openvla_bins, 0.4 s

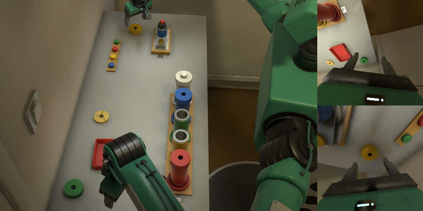R -104 -384 1667, -20 39 90, -83 42 -37, 80. L -105 221 960, -16 58 80, -48 66 -57, 71. Camera 1085, 1 -65 -76

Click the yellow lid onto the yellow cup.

129 130 130 128 128 128 185 128 128 128 128 128 128 163
